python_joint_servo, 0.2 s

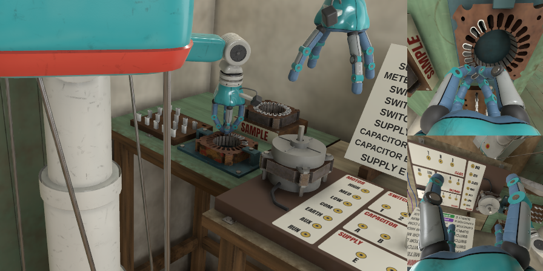R joints 82 22 -80 88 84 -82 -8, 418 -7 322, 0 0 -100, 0 100 0, 126, tips 0 -73 123, 72 0 123, 0 72 123, -72 0 123. L joints 9 19 -2 78 17 -86 75, 389 398 55, 1 4 -100, -27 -96 -4, 7, tips 0 10 122, 7 0 122, 0 -11 122, -7 0 122. Torso joints 681. Base. Camera -24 -689 534, 28 87 -40, 96 -28 6
right.servo_j([1.430, 0.376, -1.392, 1.534, 1.466, -1.435, -0.135])
right.gripper.move(0.126)
right.move_thumb(0.000, -0.073, 0.123)
right.move_index(0.072, 0.000, 0.123)
right.move_middle(0.000, 0.072, 0.123)
right.move_ring(-0.072, 0.000, 0.123)
left.servo_j([0.160, 0.335, -0.033, 1.355, 0.297, -1.502, 1.309])
left.gripper.move(0.007)
left.move_thumb(0.000, 0.010, 0.122)
left.move_index(0.007, 0.000, 0.122)
left.move_middle(0.000, -0.011, 0.122)
left.move_ring(-0.007, 0.000, 0.122)
torso.move(0.681)
base.move(0.000, 0.000, 0.000)

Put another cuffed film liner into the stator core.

right.servo_j([1.432, 0.373, -1.391, 1.527, 1.468, -1.436, -0.139])
left.servo_j([0.160, 0.331, -0.037, 1.327, 0.297, -1.483, 1.305])
left.gripper.move(0.000)
left.move_thumb(0.000, -0.010, 0.108)
left.move_index(-0.021, 0.000, 0.098)
left.move_middle(0.000, 0.019, 0.099)
left.move_ring(0.022, 0.000, 0.098)
